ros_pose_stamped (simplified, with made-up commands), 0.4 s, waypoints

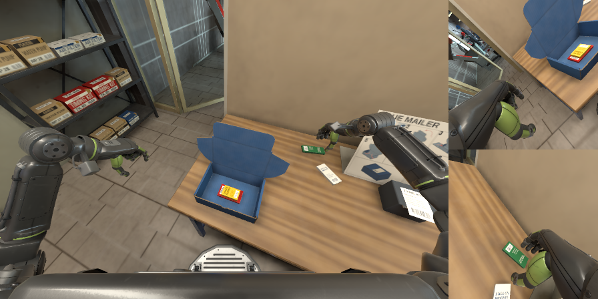R 556 -449 125, -1 0 -100, 100 0 -1, 59, tips 15 10 124, 21 84 126, 4 84 126, -13 85 122, -28 87 109. L 390 304 190, 1 1 -100, -82 57 0, 40, tips 15 -9 124, 15 -84 126, 6 -44 74, -10 -40 66, -22 -39 60. Base. Head 0 50. Camera 99 -1 623, 64 0 -77, 0 -100 0
right_pose: {position: {x: 0.5557, y: -0.4487, z: 0.1253}, orientation: {x: -0.708, y: -0.707, z: 0.005, w: 0.005}}
right_gripper: {position: 0.0591}
right_thumb: {thumb_x: 0.0147, thumb_y: 0.0100, thumb_z: 0.1243}
right_index: {index_x: 0.0212, index_y: 0.0839, index_z: 0.1255}
right_middle: {middle_x: 0.0038, middle_y: 0.0842, middle_z: 0.1257}
right_ring: {ring_x: -0.0129, ring_y: 0.0849, ring_z: 0.1218}
right_little: {little_x: -0.0280, little_y: 0.0871, little_z: 0.1093}
left_pose: {position: {x: 0.3898, y: 0.3044, z: 0.1905}, orientation: {x: -0.462, y: 0.887, z: 0.002, w: 0.004}}
left_gripper: {position: 0.0403}
left_thumb: {thumb_x: 0.0148, thumb_y: -0.0087, thumb_z: 0.1240}
left_index: {index_x: 0.0153, index_y: -0.0843, index_z: 0.1256}
left_middle: {middle_x: 0.0064, middle_y: -0.0437, middle_z: 0.0744}
left_ring: {ring_x: -0.0099, ring_y: -0.0402, ring_z: 0.0658}
left_little: {little_x: -0.0215, little_y: -0.0388, little_z: 0.0600}
base: {forward: 0.0000, left: 0.0000, turn_left: 0.000}
head: {pan: 0.000, tilt: 0.872}

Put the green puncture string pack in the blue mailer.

right_pose: {position: {x: 0.5977, y: -0.4851, z: 0.1091}, orientation: {x: -0.759, y: -0.651, z: 0.004, w: 0.000}}
right_gripper: {position: 0.0595}
right_thumb: {thumb_x: 0.0147, thumb_y: 0.0097, thumb_z: 0.1243}
right_index: {index_x: 0.0211, index_y: 0.0835, index_z: 0.1258}
right_middle: {middle_x: 0.0038, middle_y: 0.0844, middle_z: 0.1257}
right_ring: {ring_x: -0.0129, ring_y: 0.0851, ring_z: 0.1218}
right_little: {little_x: -0.0279, little_y: 0.0871, little_z: 0.1093}
left_pose: {position: {x: 0.3903, y: 0.3045, z: 0.1902}, orientation: {x: -0.462, y: 0.887, z: 0.002, w: 0.004}}
left_gripper: {position: 0.0398}
left_thumb: {thumb_x: 0.0148, thumb_y: -0.0088, thumb_z: 0.1240}
left_index: {index_x: 0.0155, index_y: -0.0842, index_z: 0.1248}
left_middle: {middle_x: 0.0064, middle_y: -0.0430, middle_z: 0.0744}
left_ring: {ring_x: -0.0099, ring_y: -0.0402, ring_z: 0.0657}
left_little: {little_x: -0.0214, little_y: -0.0389, little_z: 0.0601}
base: {forward: -0.0001, left: 0.0002, turn_left: 0.000}
